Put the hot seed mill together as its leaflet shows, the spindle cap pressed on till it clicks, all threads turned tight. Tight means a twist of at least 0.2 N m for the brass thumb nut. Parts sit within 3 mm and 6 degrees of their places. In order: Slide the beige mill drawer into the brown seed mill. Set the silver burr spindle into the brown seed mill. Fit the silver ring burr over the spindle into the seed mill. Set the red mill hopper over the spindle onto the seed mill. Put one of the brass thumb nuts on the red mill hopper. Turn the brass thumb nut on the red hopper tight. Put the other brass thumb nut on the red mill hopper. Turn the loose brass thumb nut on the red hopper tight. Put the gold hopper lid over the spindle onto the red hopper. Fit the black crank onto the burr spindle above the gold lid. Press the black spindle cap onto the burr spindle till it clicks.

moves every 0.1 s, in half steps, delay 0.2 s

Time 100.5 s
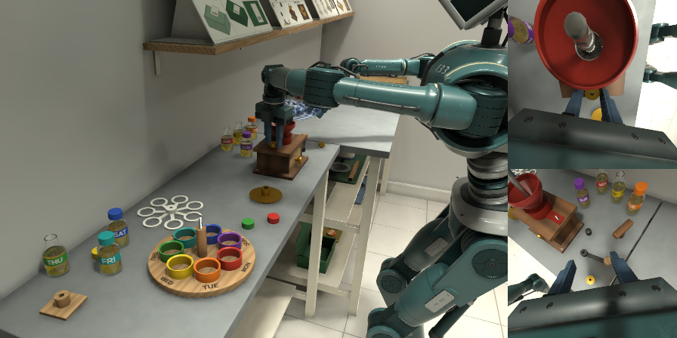C525 R552609600439575475461500592063e661569619 L515616534502600505590500456030e538552460

L500500500499390494500
L500500500500398496500
L500500500499436498500
L500500500500486500489
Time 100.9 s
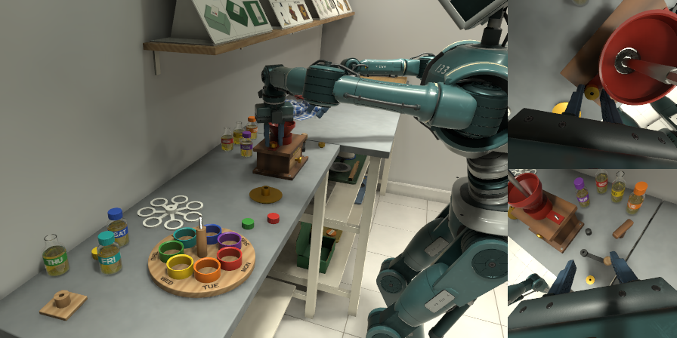C525 R552609600439575475461500592063e661569619 L515616534502600505594497535030e538551461

L500500500501544502500
L500500500500588504500
L500500500501606506500
L500500500503606505500e499500498
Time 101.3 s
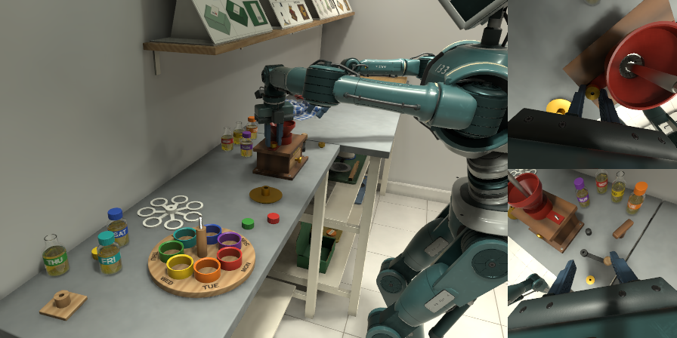C525 R552609600439575475461500592063e661569619 L514616534502600504599498511025e538552461

L500500500502588503494
L501500502500566504500
L501500502500556504500
L501500502502554503500
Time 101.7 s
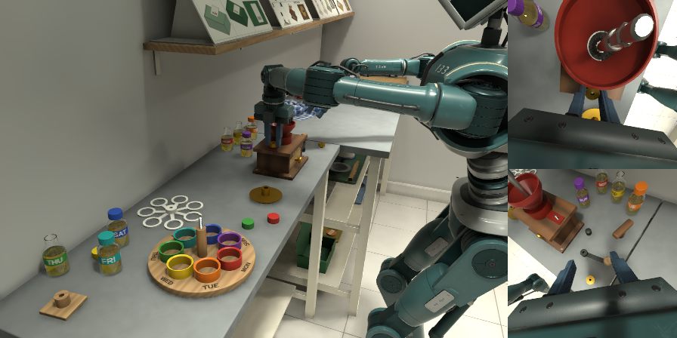C525 R552609600439575475461500592063e661569619 L514616534502600504585500448024e538552461

L500500500502554503500
L500500500502556503500
L500500500502556503500
L503500501502550503500
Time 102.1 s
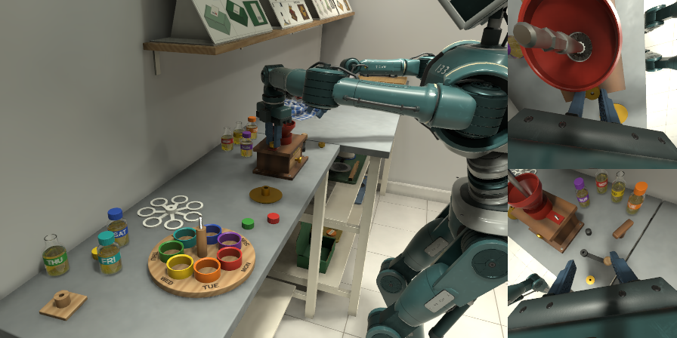C525 R552609600439575475461500592063e661569619 L514616534502600504556502417024e538553461

L503500501504530503500
L502500499503504501510
L502500499501456497506
L502500499500412496500
